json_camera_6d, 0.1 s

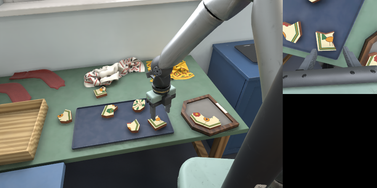R 79 79 805, 4 78 62, 84 -36 40, 64. Base. Camera 650, -3 -77 -63
{"arm": {"position": [0.079, 0.079, 0.805], "rotation": [-0.540, -0.507, 0.672, 0.841, -0.362, 0.402], "gripper": 0.064}, "base": [0.000, 0.000, 0.000]}

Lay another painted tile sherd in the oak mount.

{"arm": {"position": [0.062, 0.088, 0.814], "rotation": [-0.505, -0.539, 0.674, 0.862, -0.342, 0.373], "gripper": 0.064}, "base": [0.000, 0.000, 0.000]}
